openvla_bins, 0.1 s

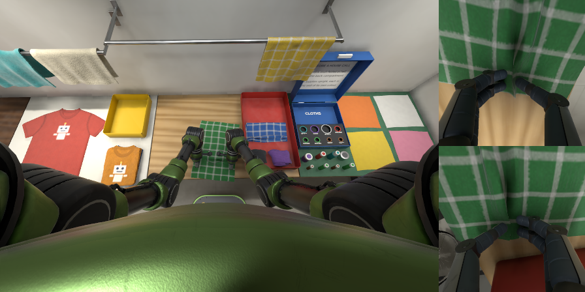R 69 93 1038, 0 34 94, 7 -94 33, 14, tips 0 -16 143, 12 16 145, -12 15 144. L -123 81 1042, 0 32 95, -7 95 -32, 13, tips 0 14 141, 12 -16 144, -12 -16 144. Base. Head 0 69. Camera 1016, 0 -36 -93

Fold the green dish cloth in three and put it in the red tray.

128 127 128 128 128 128 43 128 130 127 128 126 128 128 126 128 128 127 129 129 128 128 0 128 127 128 128 129 128 128 129 128 128 128 128 128 128
